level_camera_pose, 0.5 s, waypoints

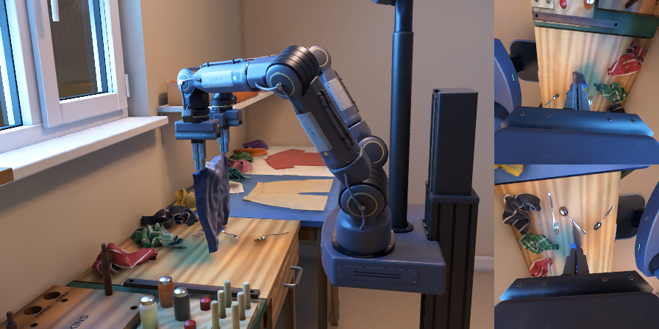R -82 294 1486, 0 100 0, 97 0 -25, 2. L -137 294 1267, 0 100 0, -97 0 24, 1. Base. Camera 1353, -1 23 97, 100 4 0
R480573621500600500597500475002 L466573567500600500403500524001 B500500500

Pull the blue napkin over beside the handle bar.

R465574609496600501597504475000 L451574553496600500403496524005
